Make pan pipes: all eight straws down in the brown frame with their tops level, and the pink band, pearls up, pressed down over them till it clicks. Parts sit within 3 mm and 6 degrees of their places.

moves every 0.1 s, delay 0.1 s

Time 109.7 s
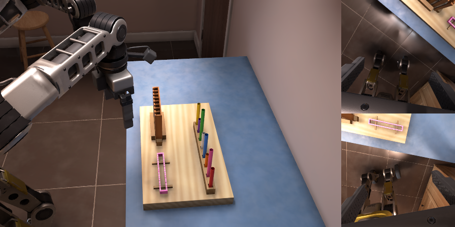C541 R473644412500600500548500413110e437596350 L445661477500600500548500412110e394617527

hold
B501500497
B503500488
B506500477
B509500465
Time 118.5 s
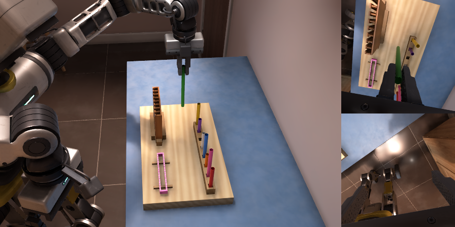C541 R457644339500600500473500404110e388596320 L512663486501600500600499508011e459628536

L467490542
L466495538
L469500529
L476504517
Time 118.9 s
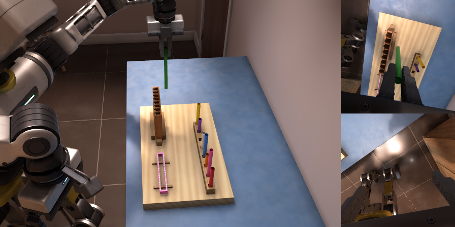C541 R457644339500600500473500404110e388596320 L499659502501600499600499508011e449634545

L486504507e488504506
L494502502e495499502
hold
hold
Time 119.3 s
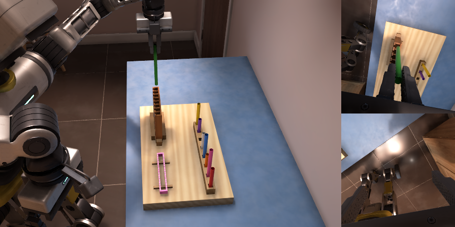C541 R457644339500600500473500404110e388596320 L492660506501600500600499508011e443638548

hold
L500508500
L499516500
L499528500
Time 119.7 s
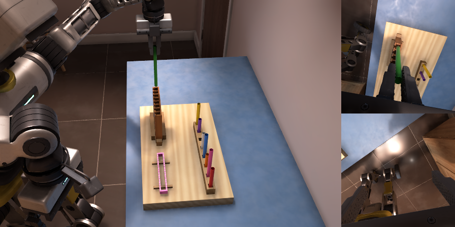C541 R457644339500600500473500404110e388596320 L492663506500600500600500508011e443638549

L500537500
L501542500
L501543500
L500543500
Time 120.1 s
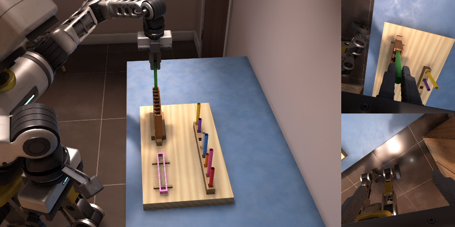C541 R457644339500600500473500404110e388596320 L492679506500600500600500508011e439643550

L500541500
L500532500
L500521499
L500510499
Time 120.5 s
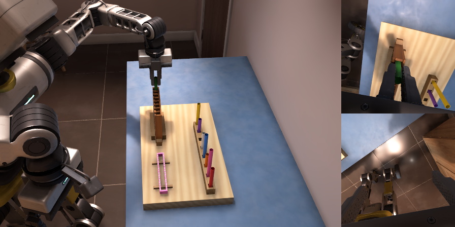C541 R457644339500600500473500404110e388596320 L492694506500600500600500508011e437647551

L500503500
hold
hold
L500500500500500500525
hold
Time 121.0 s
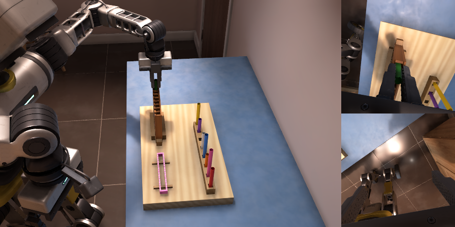C541 R457644339500600500473500404110e388596320 L492696506500600500600500508011e436647552

hold
hold
L500495500
L500486500
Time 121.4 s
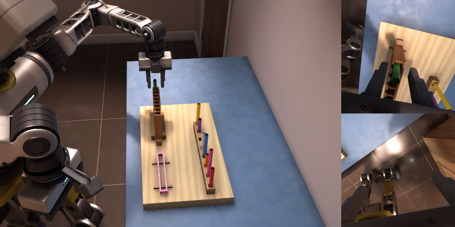C541 R457644339500600500473500404110e388596320 L492696506500600500600500508036e436647552

L502476496
L507468489
L513471477
L520484463e534471482
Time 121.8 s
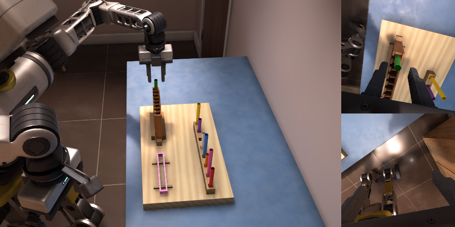C541 R457644339500600500473500404110e388596320 L493687504501600500600499508036e439645550

L525495455e540470475
L526499453e540473470
L525502452
L526503453
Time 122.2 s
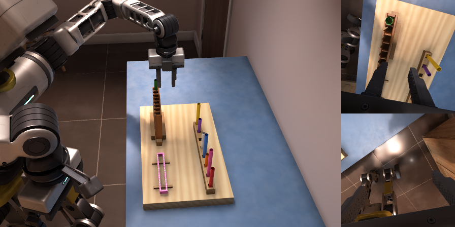C541 R457644339500600500473500404110e388596320 L504682484500600500600500508036e460631536

L526503453
L526504453
L526505453
L526506453
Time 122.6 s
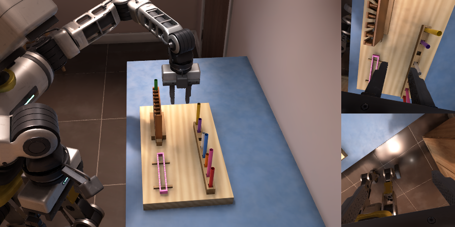C541 R457644339500600500473500404110e388596320 L514683466500600500600500508036e471627523

L526508453
L526509454
L525511455e517504449
L525513455
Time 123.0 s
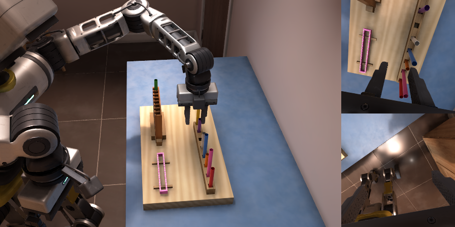C541 R457644339500600500473500404110e388596320 L525687445500600500600500508036e481627502

L522519462
L516529473
L510531486
L504526495
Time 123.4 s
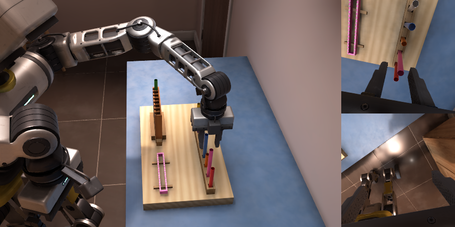C541 R457644339500600500473500404110e388596320 L534695429500600500600500508036e486633482

L501516500
hold
L501501501500500500500
L500500500
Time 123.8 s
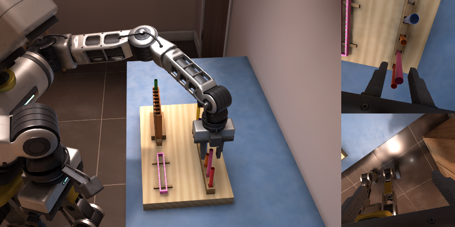C541 R457644339500600500473500404110e388596320 L535703427500600500600500508036e486637480

hold
L500500500500500500475
hold
hold
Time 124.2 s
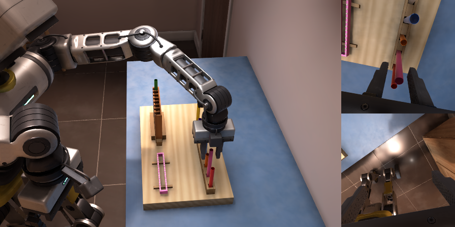C541 R457644339500600500473500404110e388596320 L535703427500600500600500508018e486637480

hold
L500495500
L500486500
L500473500
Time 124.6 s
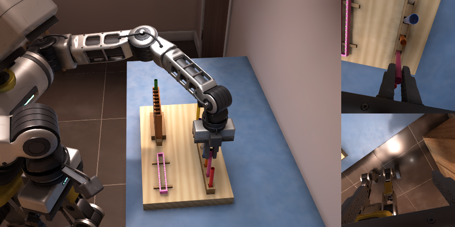C541 R457644339500600500473500404110e388596320 L535702427500600500600500508011e486637480

L500460500
L494454505
L484456513
L478464525
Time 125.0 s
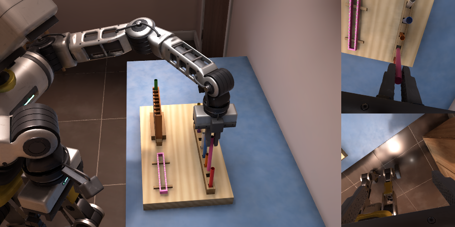C541 R457644339500600500473500404110e388596320 L534687428500600500600500508011e485629481

L475473534
L475479540e485485546
L476483543e482489547
L477486545e481494545
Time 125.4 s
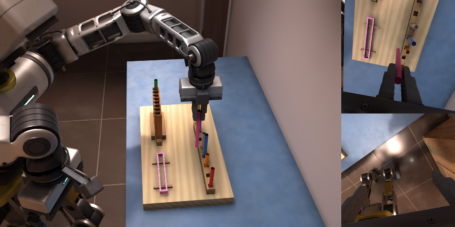C541 R457644339500600500473500404110e388596320 L524674441501600500600499508011e480621499

L478488547
L479490548
L480491548
L480492548
